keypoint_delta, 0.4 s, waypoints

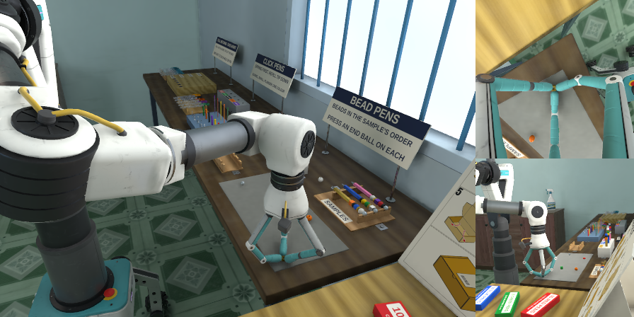R 93 525 519, 2 100 -1, -78 2 63, 7, tips 0 -11 168, 8 5 168, -8 5 168. Base. Camera 506, 0 46 89, 100 0 0

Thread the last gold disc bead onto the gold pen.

R500501500494499504506499495t500504497i495497496m505497496 B500500500
